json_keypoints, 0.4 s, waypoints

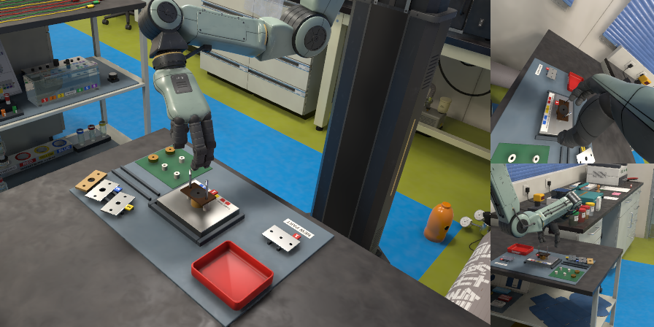R 564 -35 137, 0 -1 -100, 29 96 -1, 75, tips 19 9 149, 31 103 150, 8 103 150, -13 48 80. Base. Camera 1066 585 641, -61 -57 -56, -71 70 8
{"arm": {"points": [564.1, -33.6, 256.5, 550.6, -80.4, 136.9, 577.8, 11.1, 136.2], "thumb": [19.5, 8.8, 148.8], "index": [31.2, 103.3, 149.8], "middle": [8.0, 103.3, 149.7], "ring": [-13.3, 48.4, 79.5]}, "base": [0.0, 0.0, 0.000]}

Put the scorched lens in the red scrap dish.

{"arm": {"points": [578.2, 9.2, 247.6, 580.8, -38.3, 127.5, 576.4, 57.7, 127.8], "thumb": [19.6, 8.2, 148.8], "index": [31.1, 103.0, 149.8], "middle": [8.0, 103.2, 149.8], "ring": [-13.3, 48.0, 78.8]}}
